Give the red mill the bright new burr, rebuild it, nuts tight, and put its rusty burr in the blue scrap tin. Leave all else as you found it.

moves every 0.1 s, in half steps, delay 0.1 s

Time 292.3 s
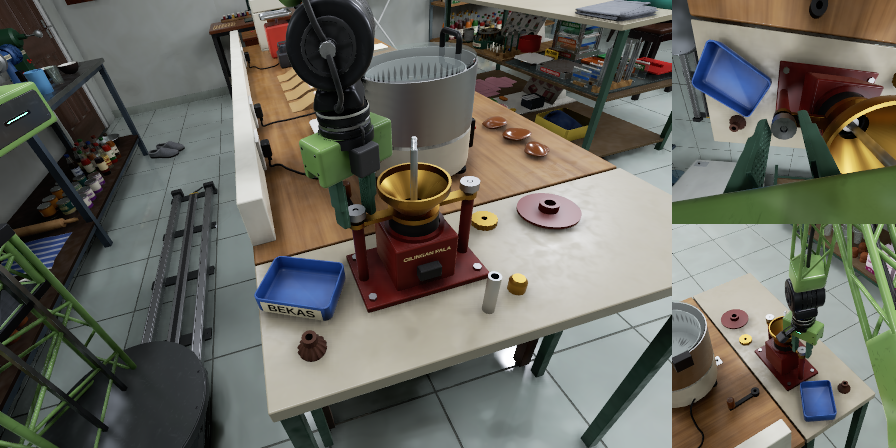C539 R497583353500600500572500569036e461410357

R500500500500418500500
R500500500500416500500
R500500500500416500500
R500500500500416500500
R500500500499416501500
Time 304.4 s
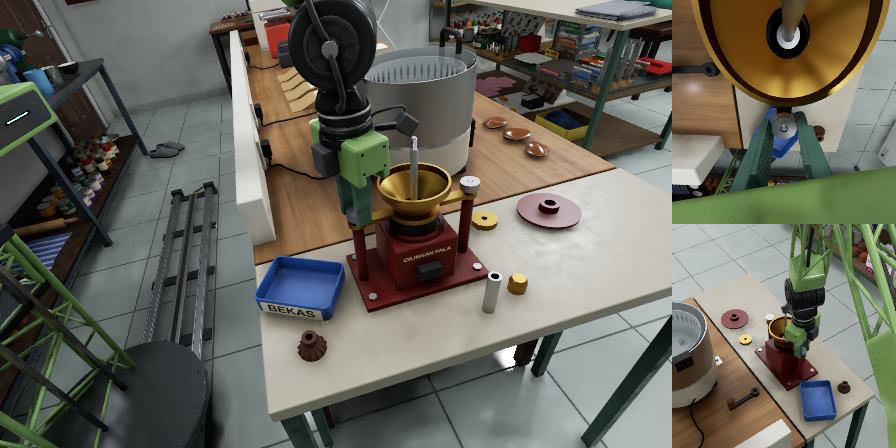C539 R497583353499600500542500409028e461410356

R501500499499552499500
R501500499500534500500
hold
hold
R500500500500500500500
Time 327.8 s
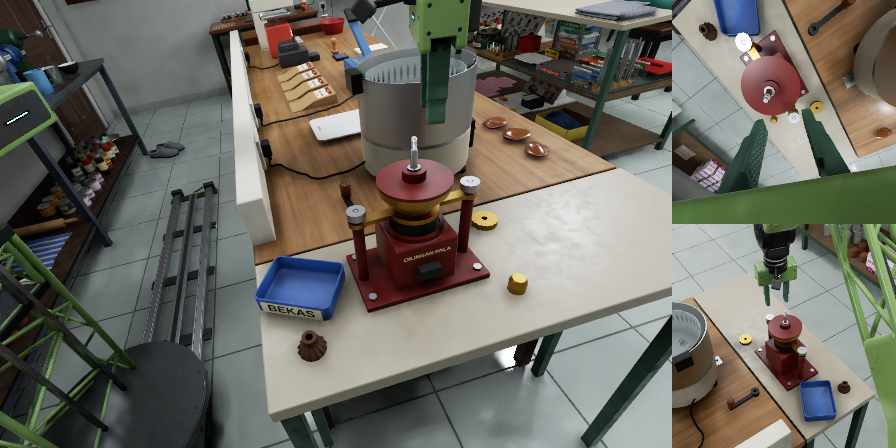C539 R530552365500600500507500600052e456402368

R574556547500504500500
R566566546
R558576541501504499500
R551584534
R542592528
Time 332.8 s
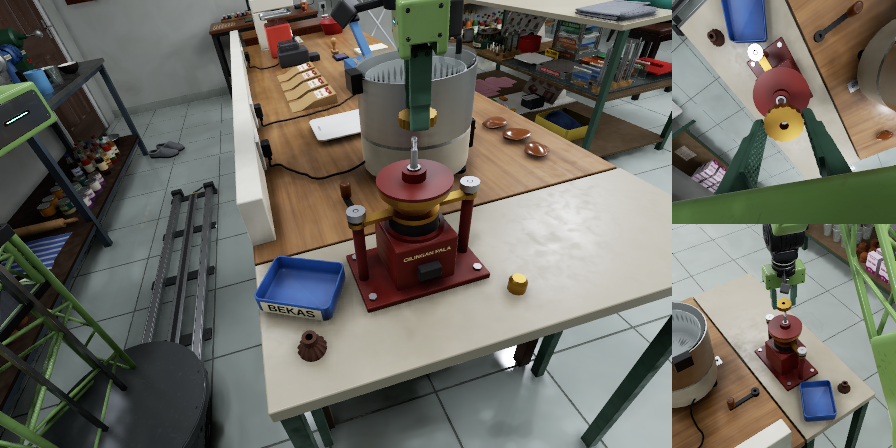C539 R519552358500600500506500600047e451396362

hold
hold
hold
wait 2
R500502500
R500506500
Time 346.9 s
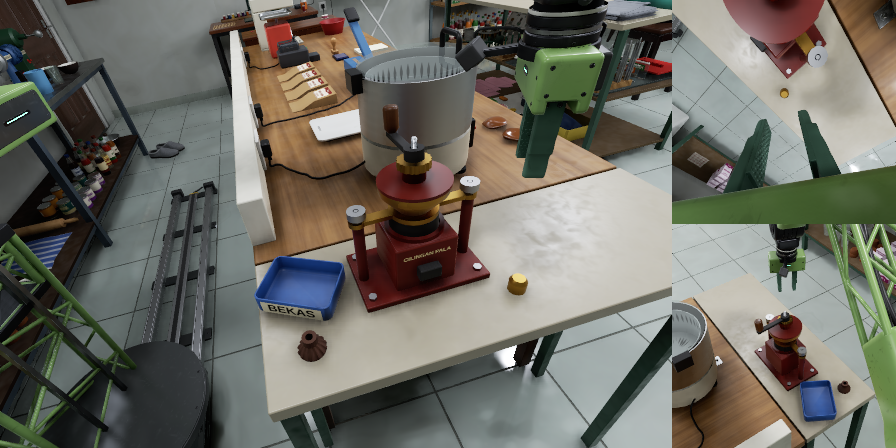C539 R553569344499600500509500600036e470425353

R518594492500430500500
R514594494500430497500
R510596495500430497500
R506598497500436500500
R504596498500446500500
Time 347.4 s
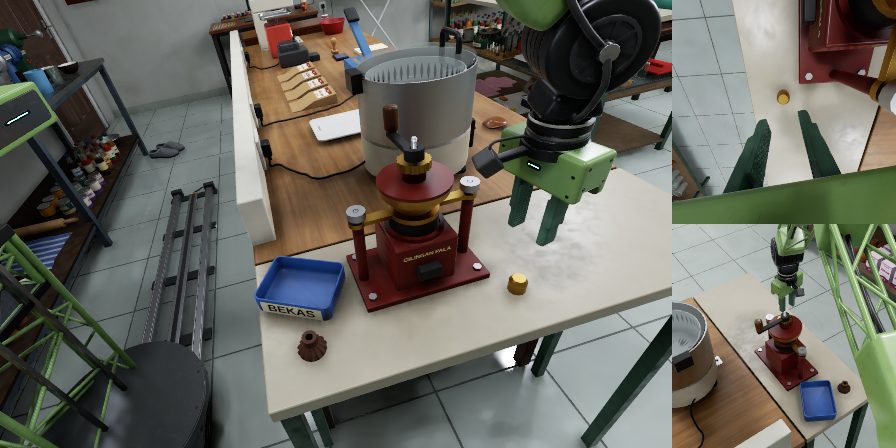C539 R556595342500600500448500585036e479445351

R503582500500464500500
R500560500500482500500
R500532500
hold
hold
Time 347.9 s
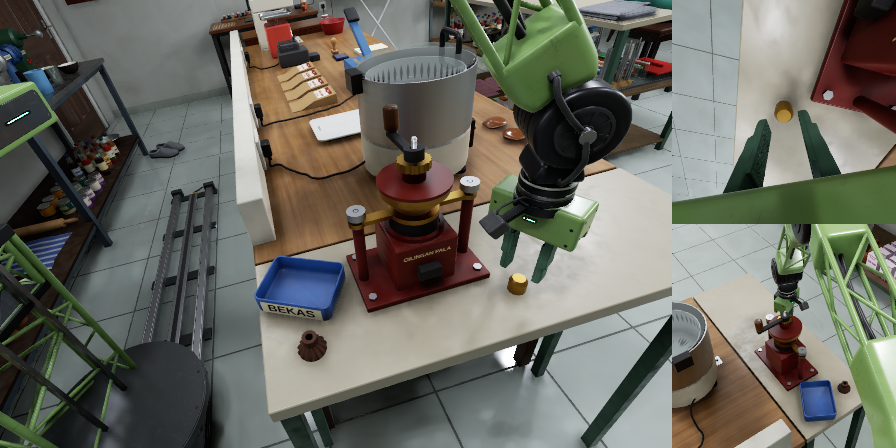C539 R556608342499600500434500575036e483456351

hold
hold
R500518500
R499538499
R499548499
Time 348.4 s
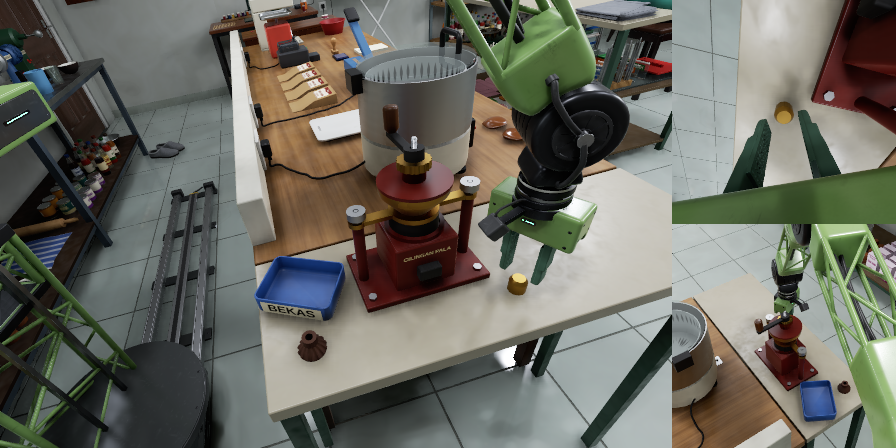C539 R556612342499600500434500575036e484459351

R500540500
R500522500
R500510500
hold
R500498500499500499483
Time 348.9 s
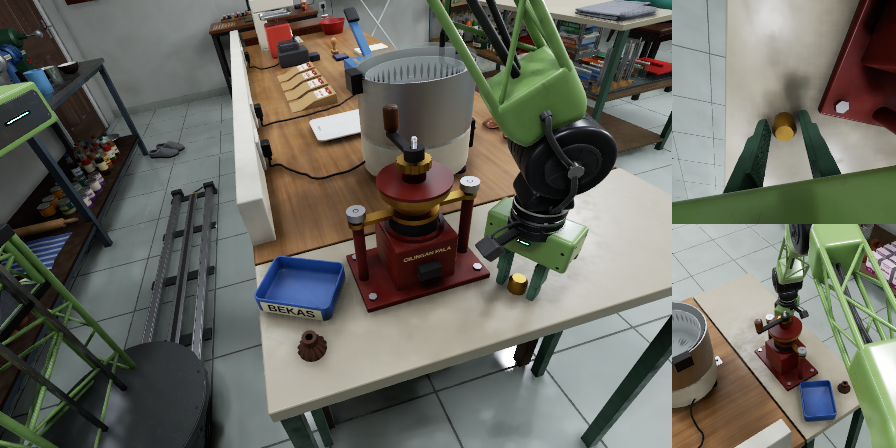C539 R556617342500600500434500575036e485464351

hold
hold
hold
hold
hold
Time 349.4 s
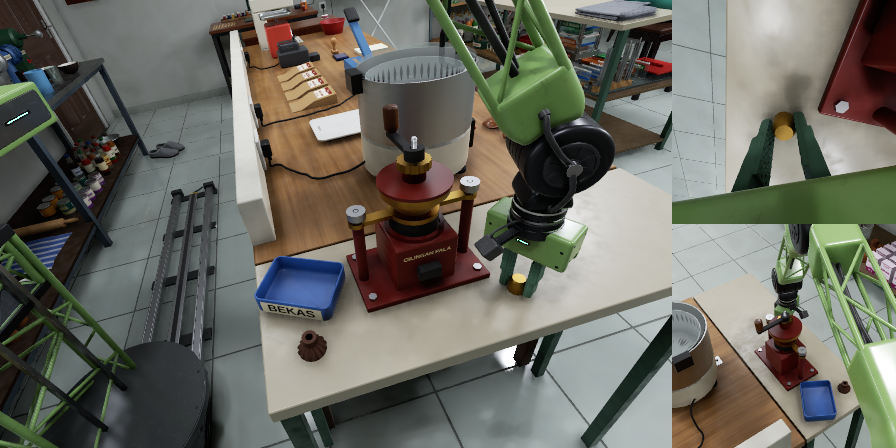C539 R556618342500600499434500575026e485463351

R500500500500500500492
hold
hold
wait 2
R500472500500496500500
R499442501500490500500
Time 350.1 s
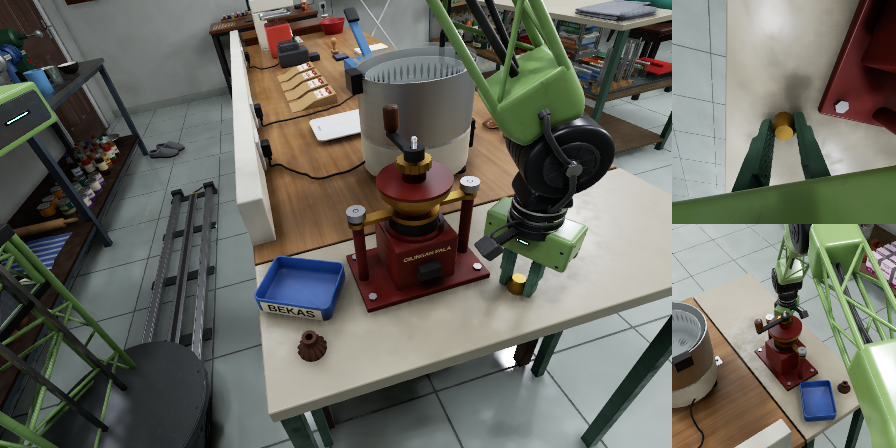C539 R556616342500600499433500574026e485462351

R496414502500468500500
R494406503501444501500
R492406503501432501500
R489408503500428500500
R486412506500426500500
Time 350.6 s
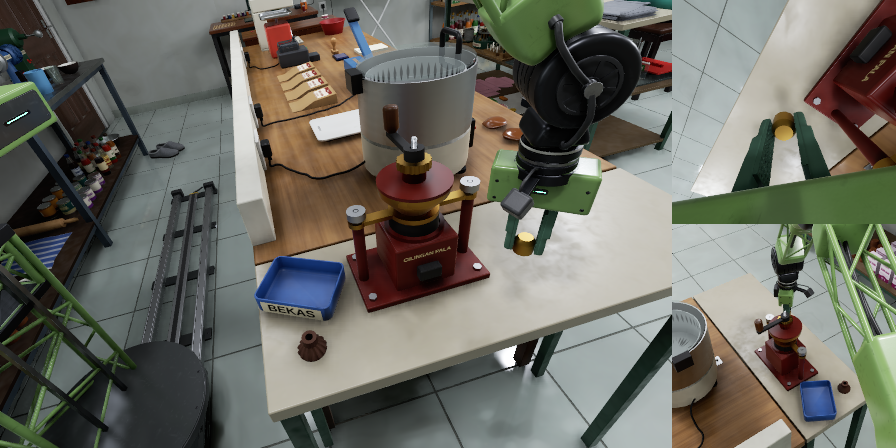C539 R554592343500600500406501534026e478442352

R480414509500426500500
R476414511500426500500
R472416512499426501500
R465420514500426503500
R458424518501426501500
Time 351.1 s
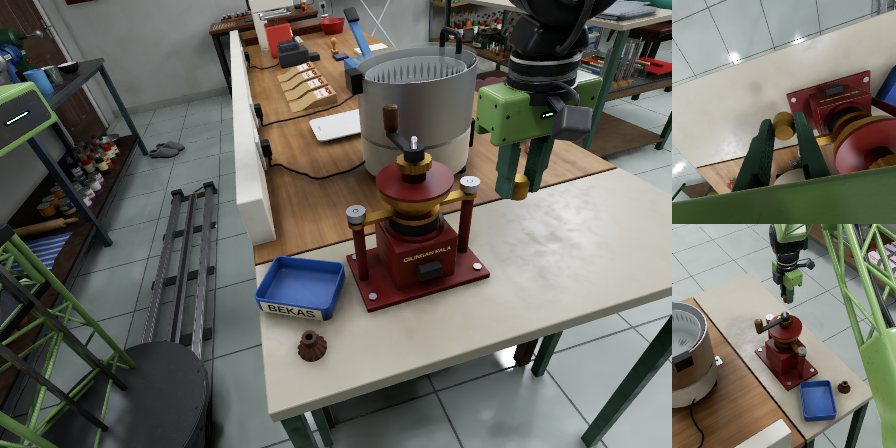C539 R548570346500600500406500467026e469422354

R450430521500426500500
R444436524500426500500
R439446527500426500500
R430456530500426503500
R422470533500436503500
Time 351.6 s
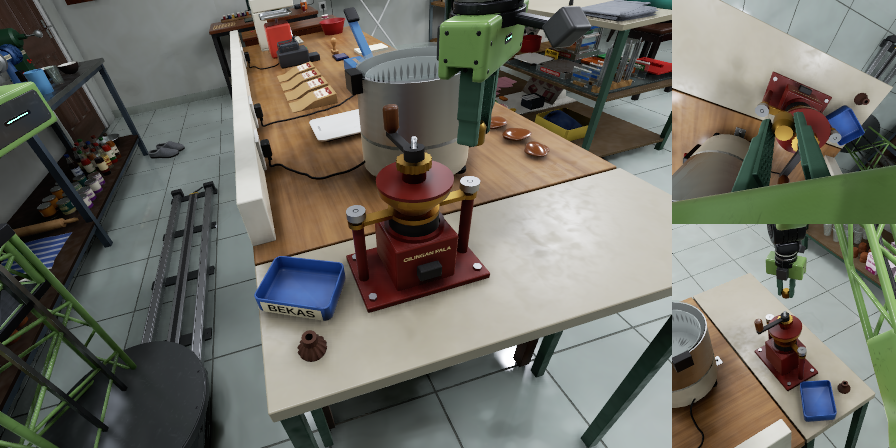C539 R532554353500600500448500414026e457403359

R422486533500450500500
R441502524500470500500
R468514514501486501500
R489514506
hold
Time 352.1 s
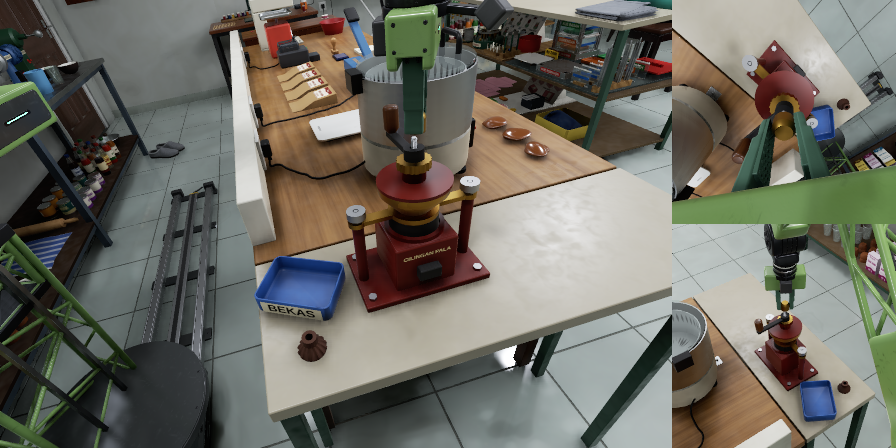C539 R519554358500600501472501404026e452397362

hold
hold
hold
hold
R500502500
R500506500
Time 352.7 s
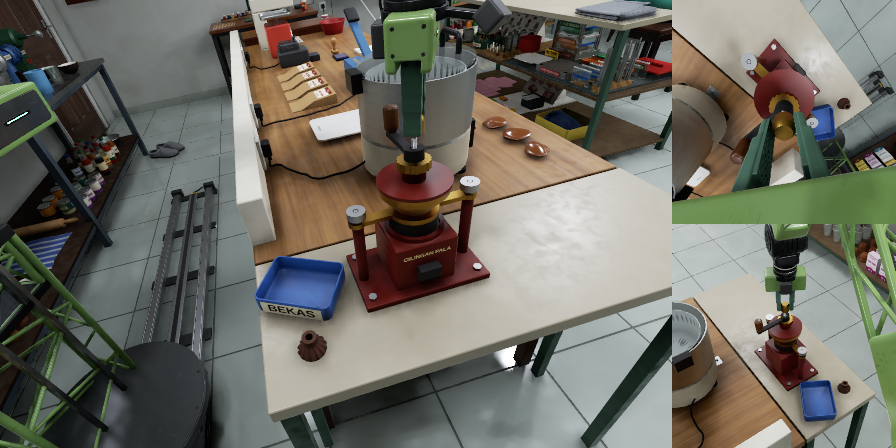C539 R519554358500600501472501404026e452397362

R500510500
R500510500
R500510500
R500510500
R500510500
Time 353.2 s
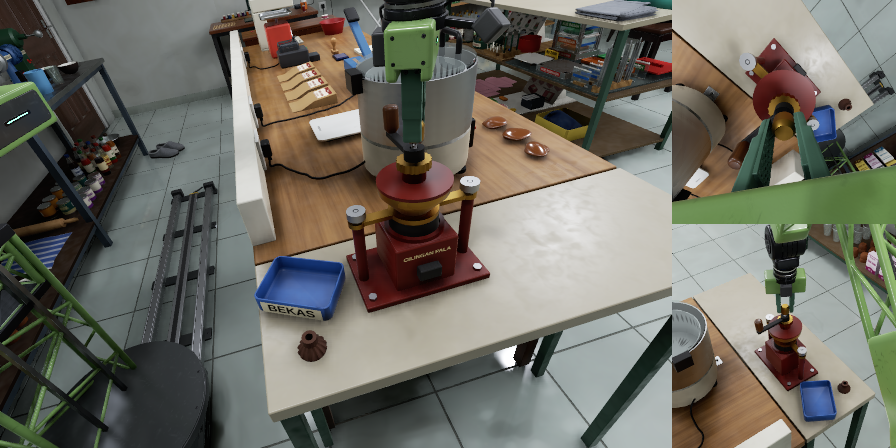C539 R519557358500600501472501404026e453399362

R500510500
R500508500
hold
R500500500
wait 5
R500500500500534500500
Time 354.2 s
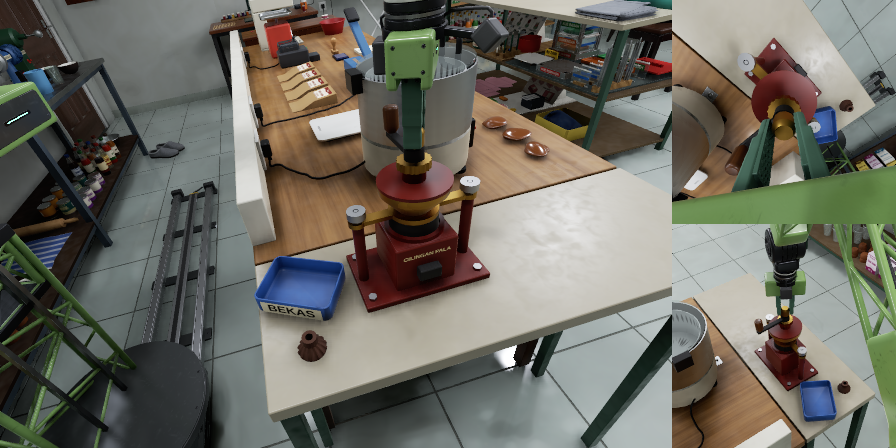C539 R519558358500600501472501404026e454400362

R499500501500568500500
R499500501499582501500
R500500500499584501500
R500500500500584500500
R500500500500584500500
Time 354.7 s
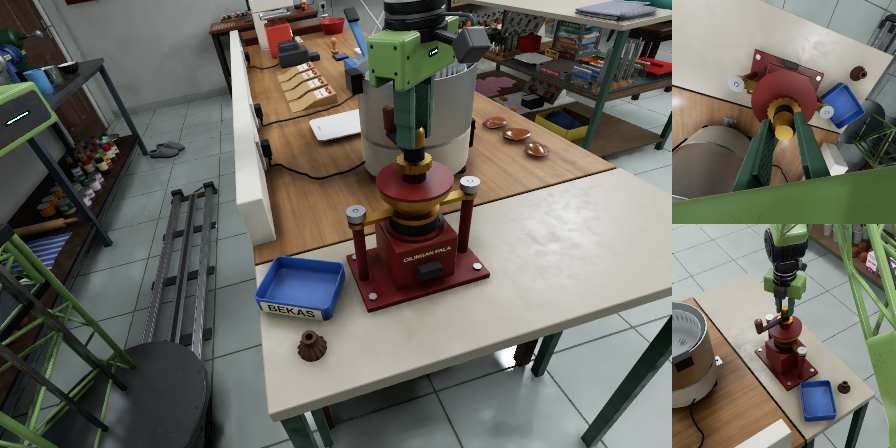C539 R519558358500600500421500439026e454399362

R500500500500582500500
R501500501500582500500
R501500501500584500500
R501500501500584500500
R500500500500584500500
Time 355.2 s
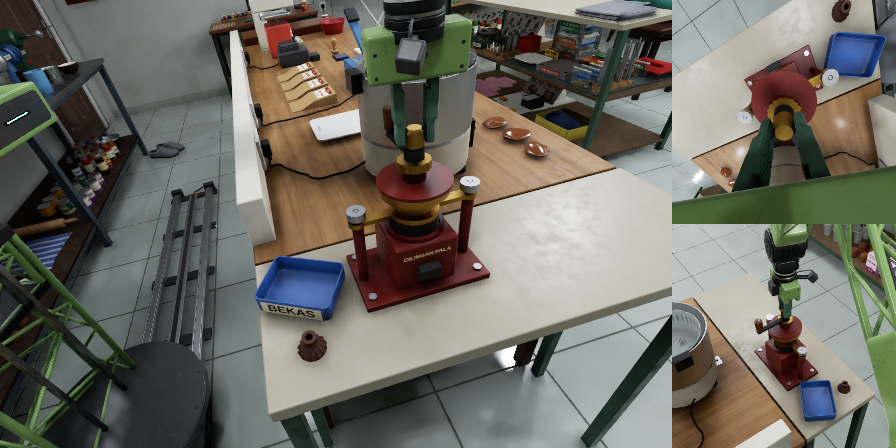C539 R519558358500600500401500512026e454400362

R500500500500584500500
R501500501500584500500
R501500501500584500500
R501500501500584500500
R500500500500582500500
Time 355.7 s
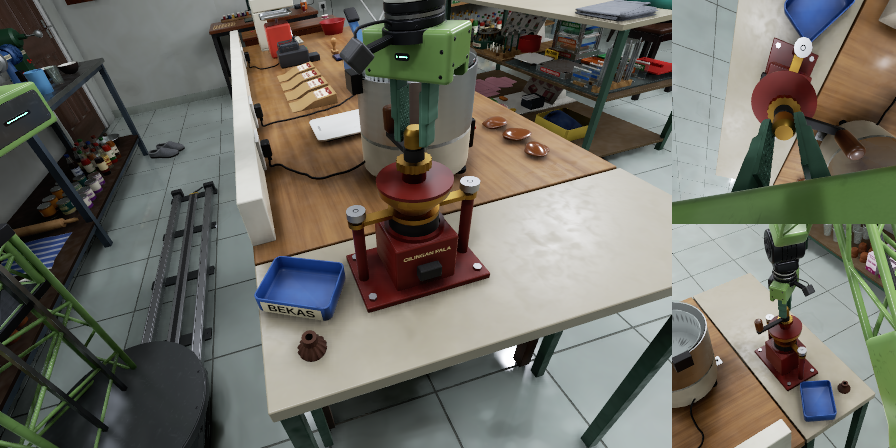C539 R519559358500600500437500578026e454400362

R500500500500582500500
R500500500500584500500
R500500500500584500500
R500500500500584500500
R500500500500584500500
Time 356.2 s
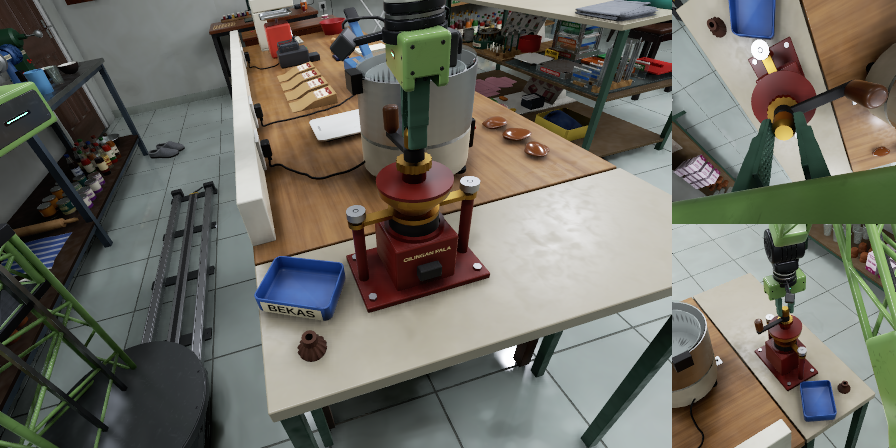C539 R519559358500600500509500600026e454400363

R500500500500584500500
R500500500500582500500
R500500500500582500500
R500500500500584500500
R500500500500584500500
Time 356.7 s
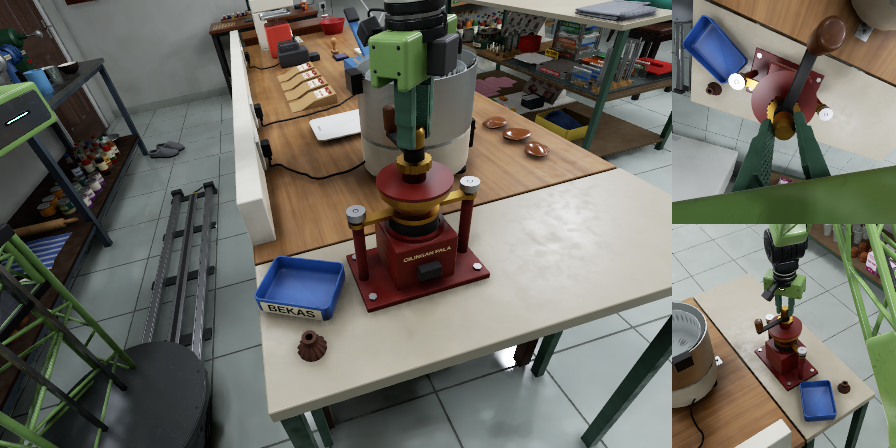C539 R519559358500600500576500565026e454400362

R500500500500584500500
R500500500500584500500
R500500500500584500500
R500500500500582500500
R499500499500582500500
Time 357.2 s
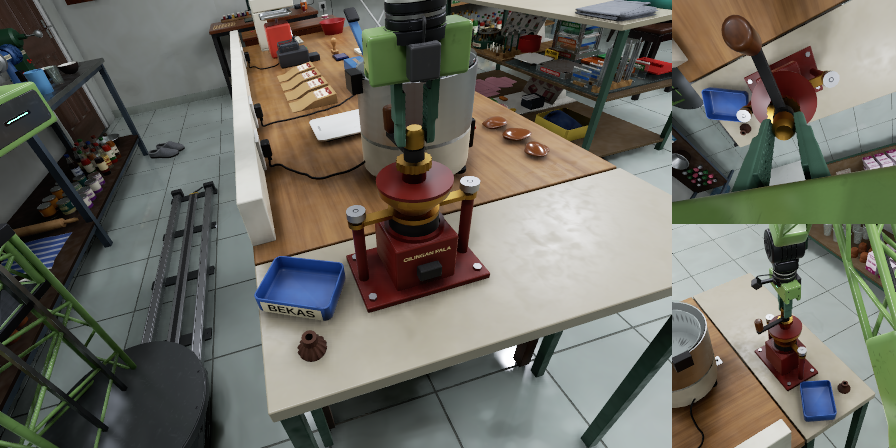C539 R519559358500600500600500493026e454400362

R499500499500584500500
R500500500500584500500
R500500500500584500500
R500500500500584500500
R499500499500584500500
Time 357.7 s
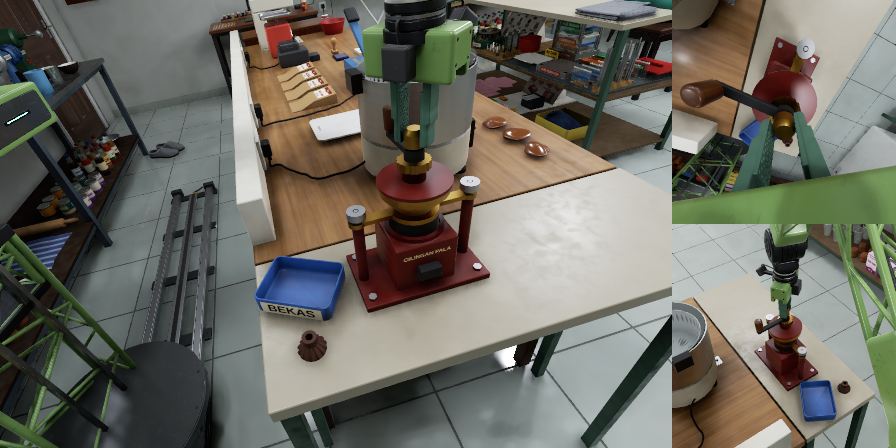C539 R519559358500600500566500425026e454400362

R500500500500582500500
R500500500500572500500
R500500500500542500500
R499500499500514500500
hold
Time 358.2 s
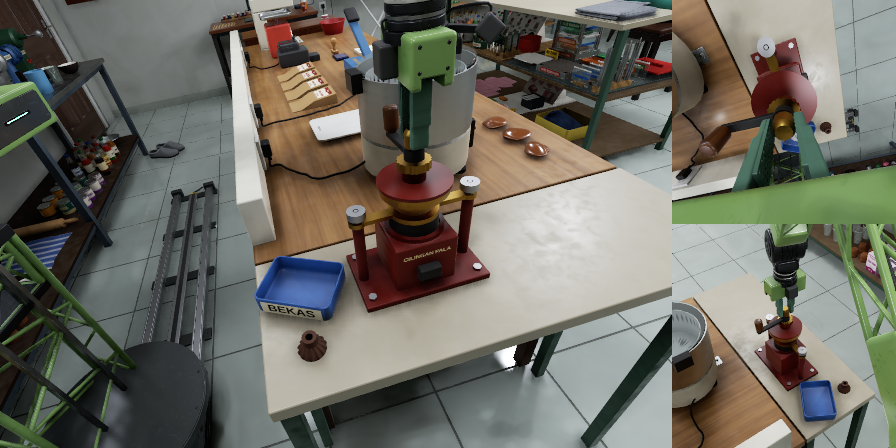C539 R519559358500600500515500401026e454400362

hold
R500500500
hold
hold
hold
R500500500500500500510
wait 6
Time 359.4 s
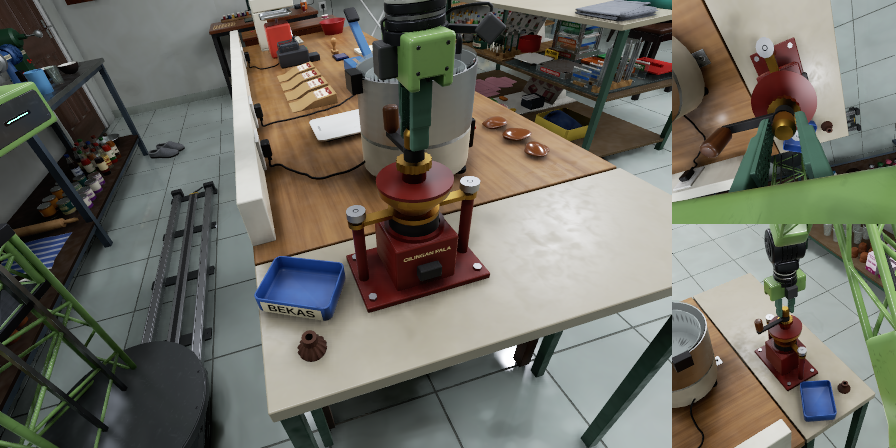C539 R519559358500600500515500401036e454400362

hold
R500500500500494500500
R500500500500466500500
R500500500500436500500
R499500499500420500500
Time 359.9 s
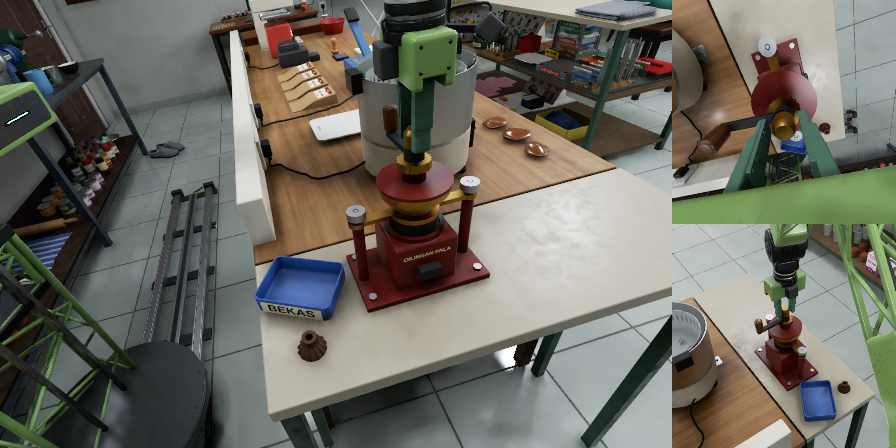C539 R519559358500600500531500405036e454400362

R499500499500416500500
R500500500500416500500
R501500501500418500500
R500500500500418500500
R500500500500416500500
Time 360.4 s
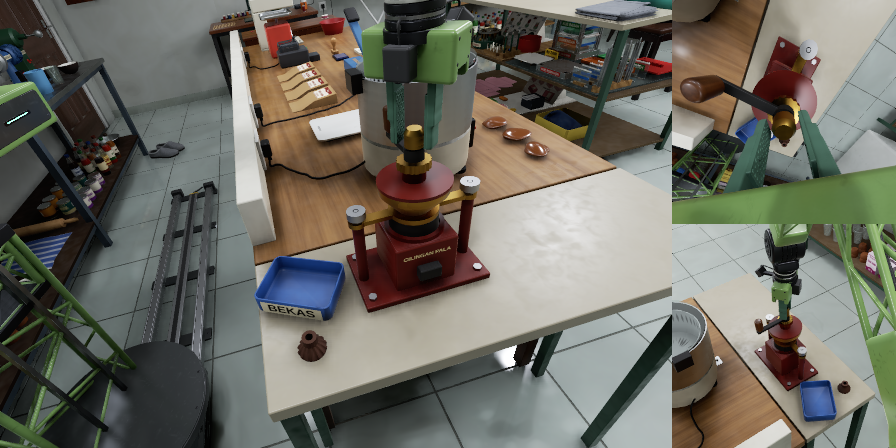C539 R519559358500600500589500454036e454400362

R500500500500416500500
R500500500500418500500
R500500500500418500500
R500500500500416500500
R500500500500416500500
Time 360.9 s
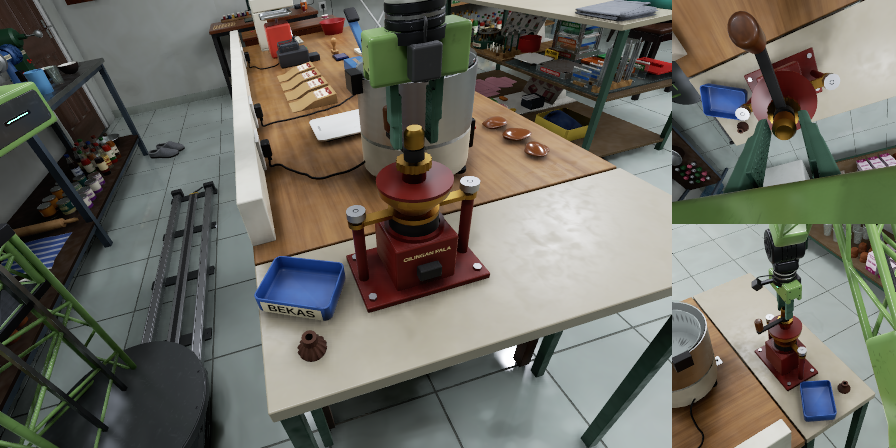C539 R519559358500600500596500529036e454400362

R500500500500418500500
R500500500500418500500
R500500500500416500500
R500500500500416500500
R500500500500418500500
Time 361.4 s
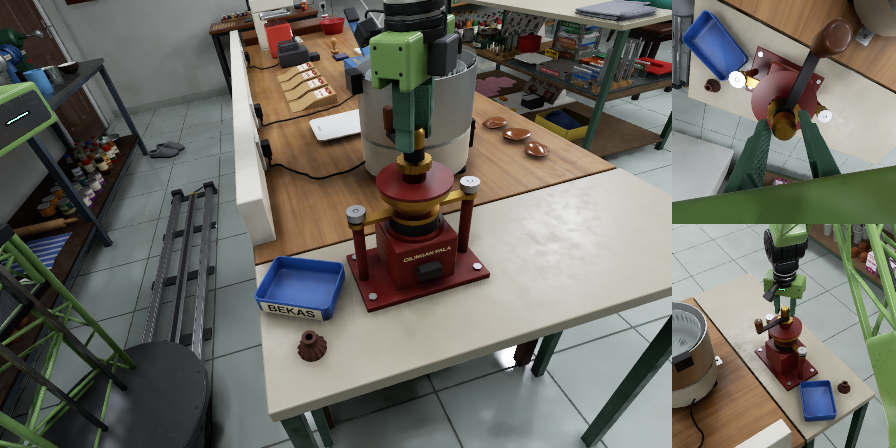C539 R519559358500600500548500587036e454400362

R500500500500418500500
R500500500500416500500
R500500500500416500500
R500500500500418500500
R500500500500418500500
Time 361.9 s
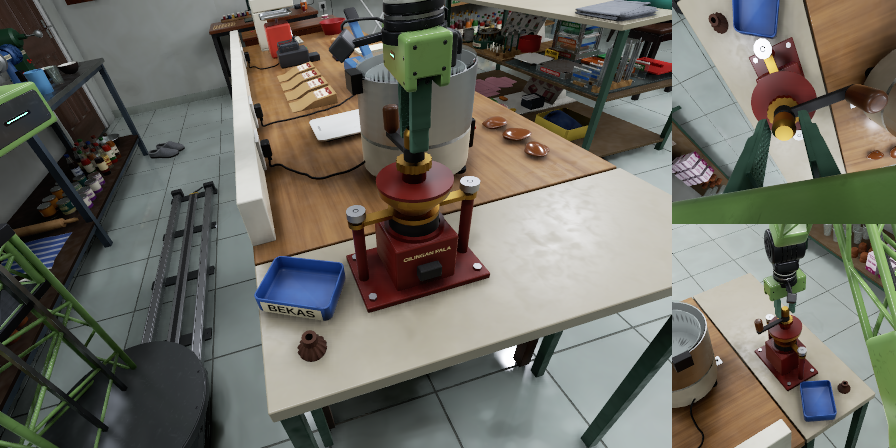C539 R519559358500600500474500597036e454400362

R500500500500416500500
R500500500500416500500
R500500500500418500500
R500500500500418500500
R500500500500416500500
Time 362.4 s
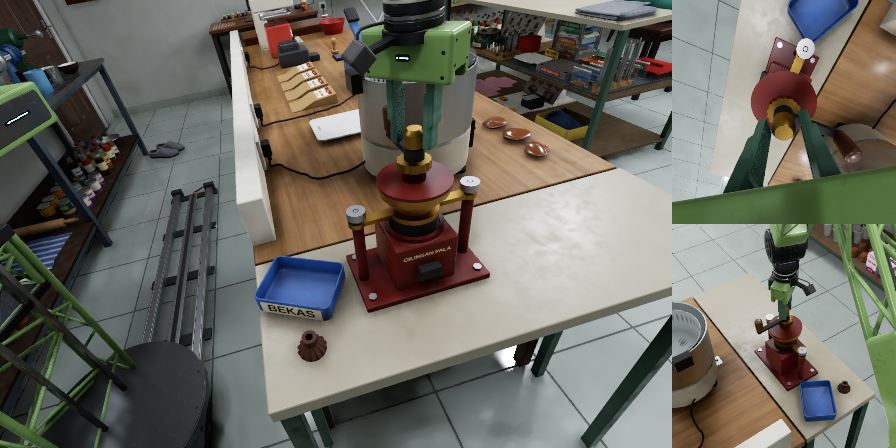C539 R519559358500600500414500551036e454400362

R500500500500416500500
R500500500500416500500
R500500500500418500500
R500500500500418500500
R500500500500416500500
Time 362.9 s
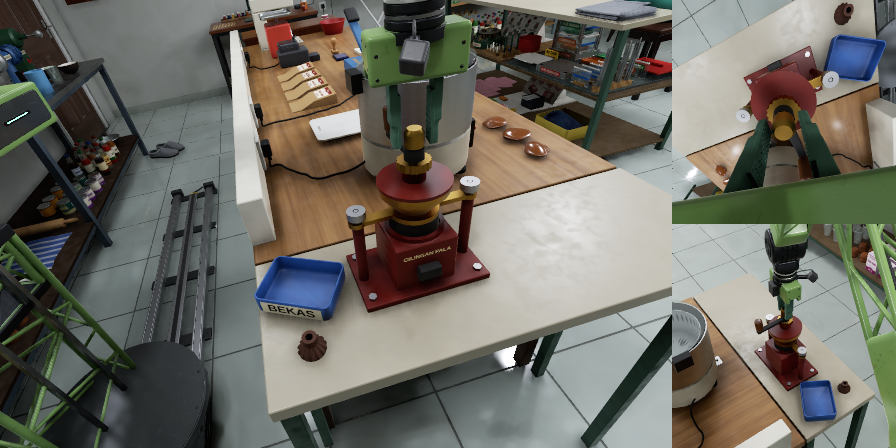C539 R519559358500600500403500477036e454400362

R500500500500416500500
R500500500500418500500
R500500500500418500500
R500500500500416500500
R500500500500426500483
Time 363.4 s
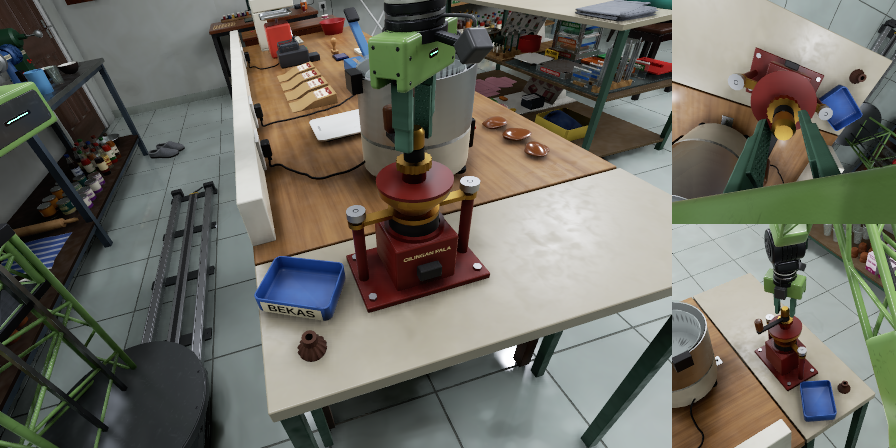C539 R519559358500600500447500415036e454400362

R500500500500458500500
hold
hold
hold
R500500500500500500492
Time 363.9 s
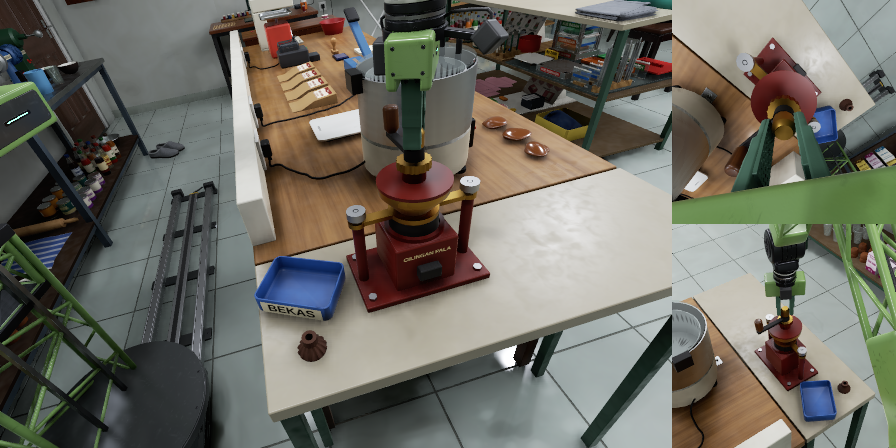C539 R519559358500600500471500404026e454400362

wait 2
R500500500500534500500
R500500500500568500500
R500500500500582500500
R500500500500584500500
R500500500499584499500
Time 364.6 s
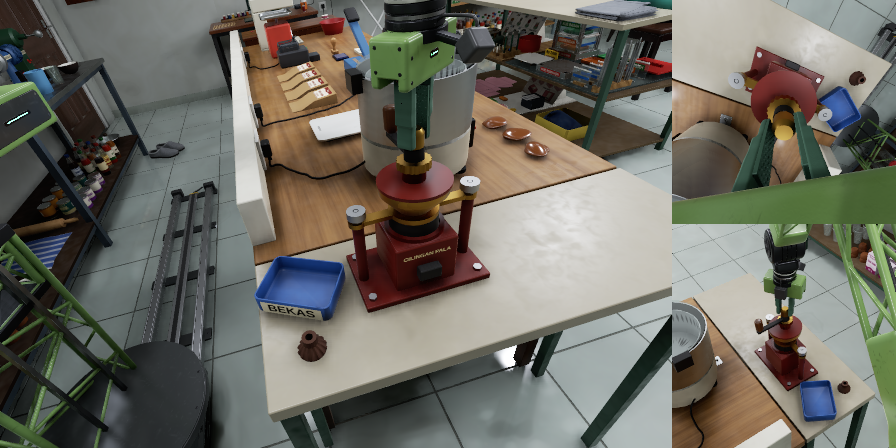C539 R519559358500600500425500434026e454400362

R500500500499582499500
R500500500500582500500
R499500499500584500500
R499500499500584500500
R499500499500584500500
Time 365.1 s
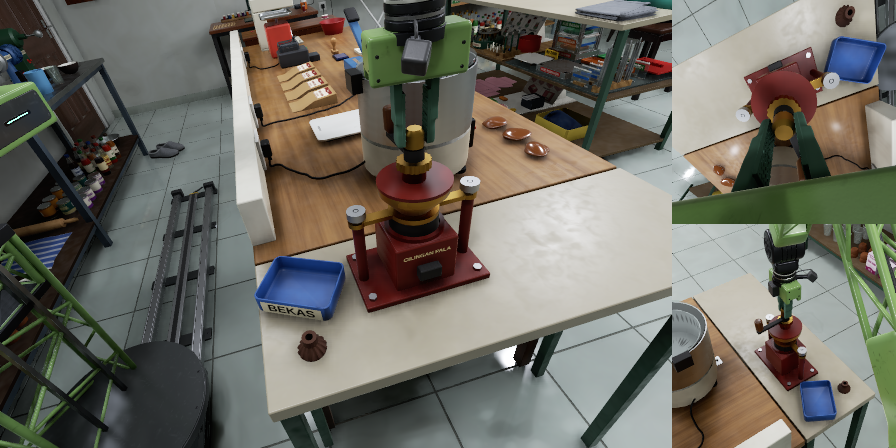C539 R519559358500600500400500505026e454400362

R500500500500582500500
R500500500500582500500
R499500499500584500500
R499500499500584500500
R499500499500584500500
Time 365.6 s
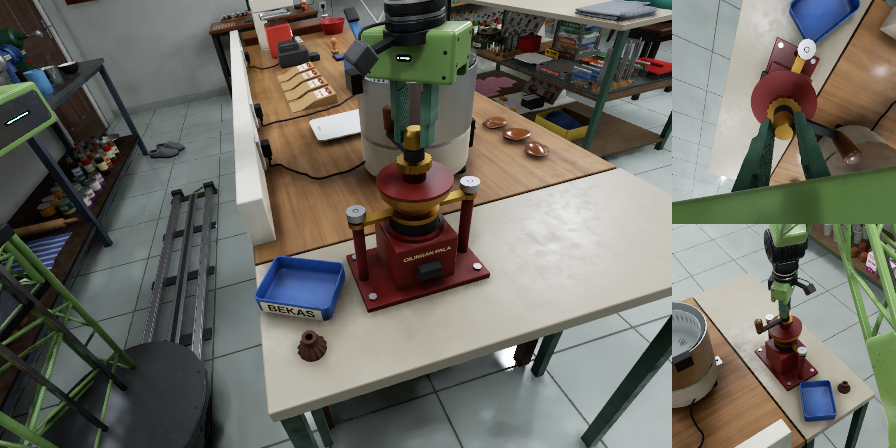C539 R519559358500600500432500573026e454400362

R499500499500582500500
R499500499500582500500
R499500499500584500500
R497500500500584500500
R497500500500584500500
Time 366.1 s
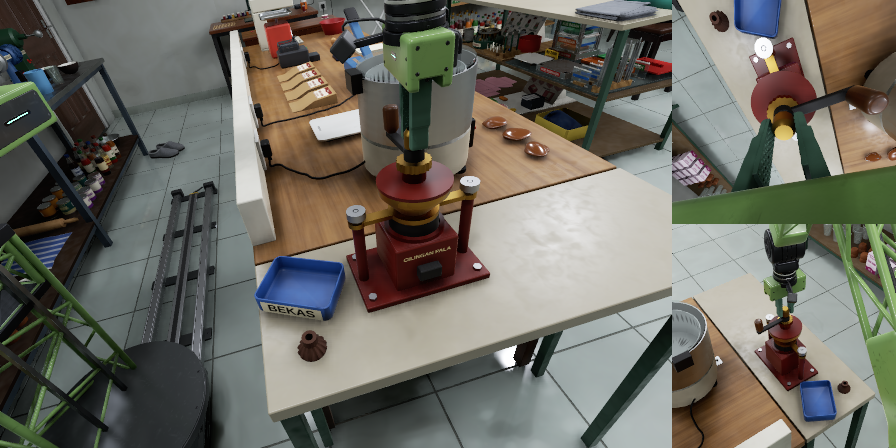C539 R519559358500600500502500600026e454400362

R497500500500582500500
R499500499500582500500
R499500499500584500500
R499500499500584500500
R497500500500584500500
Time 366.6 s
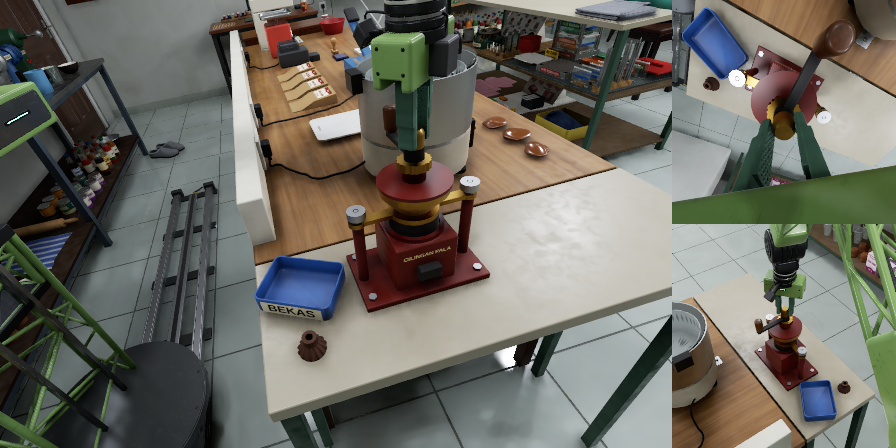C539 R519559358500600500571500570026e454400362

R497500500500582500500
R497500500500582500500
R497500500500584500500
R497500500500584500500
R497500500500582500500
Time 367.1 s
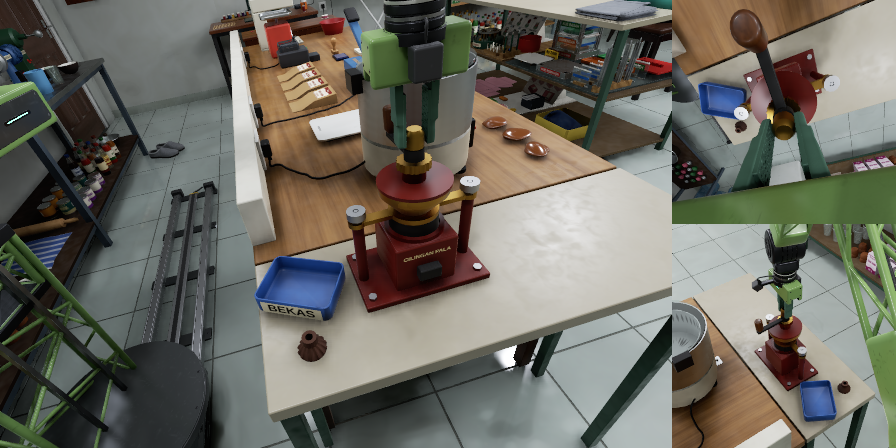C539 R519559358500600500600500501026e454400362

R499500501500582500500
R499500501500584500500
R500500500500584500500
R499500499500584500500
R500500500500584500500
